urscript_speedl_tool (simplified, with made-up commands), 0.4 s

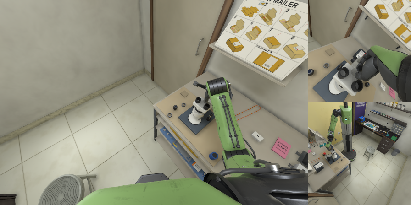R 304 562 428, 1 100 1, 62 -1 79, 11, tips 13 29 124, 16 64 125, 6 45 70, -10 41 62. Base. Camera 822, 0 82 58, 100 0 0

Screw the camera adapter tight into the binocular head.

speedl(in_tool([0.000, 0.000, 0.000, 0.00, 0.00, 0.00]), a=5)
rq_move(208)
set_thumb([-0.022, -0.046, 0.010])
set_index([0.006, 0.043, 0.010])
set_middle([0.000, 0.000, 0.000])
set_ring([0.000, 0.000, 0.000])
set_base([0.000, 0.000, 0.000])
